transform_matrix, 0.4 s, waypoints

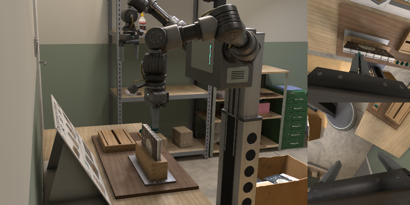R 431 -219 336, 0 0 -100, 82 57 0, 110. L 565 458 195, 0 0 -100, -10 -100 0, 4. Base. Camera 1042 1605 578, -37 -90 -24, -93 38 1
right matrix: -0.572 0.820 0.002 0.431 0.820 0.572 -0.003 -0.219 -0.003 0.000 -1.000 0.336; gripper: 0.110
left matrix: 0.995 -0.100 -0.004 0.565 -0.100 -0.995 -0.003 0.458 -0.004 0.004 -1.000 0.195; gripper: 0.004
base: 0.000 0.000 0.000

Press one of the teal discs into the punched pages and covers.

left matrix: 0.995 -0.100 0.000 0.571 -0.100 -0.995 0.002 0.487 0.000 -0.002 -1.000 0.187; gripper: 0.000
